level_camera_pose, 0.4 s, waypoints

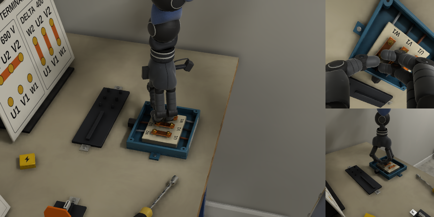R 5 887 1144, -4 100 -2, 29 -1 -96, 0, tips 0 -11 159, 15 11 160, -15 7 159. Base. Camera 1718, 1 60 80, 100 -2 0
R501722536496600498529499404000t500500500i500500500m500500500 B500500500

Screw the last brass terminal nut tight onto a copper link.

R501722537497600502451500413000t500502497i500497498 B500501500
